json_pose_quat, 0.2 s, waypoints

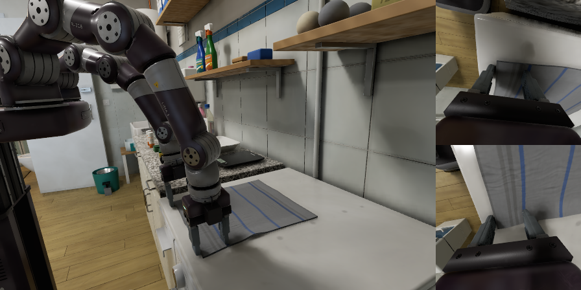R 387 -469 17, 4 6 -100, 100 0 4, 60. L 387 -226 16, 5 -17 -98, 100 1 5, 60. Camera 233 -907 357, 38 89 -24, 91 -41 -6
{"right": {"position": [0.387, -0.469, 0.017], "rotation": [0.008, -0.705, -0.708, -0.038], "gripper": 0.060}, "left": {"position": [0.387, -0.226, 0.016], "rotation": [0.078, 0.704, 0.705, -0.041], "gripper": 0.060}}

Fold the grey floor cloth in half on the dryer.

{"right": {"position": [0.387, -0.469, 0.015], "rotation": [0.004, -0.705, -0.708, -0.040]}, "left": {"position": [0.387, -0.227, 0.014], "rotation": [0.077, 0.704, 0.705, -0.042]}}
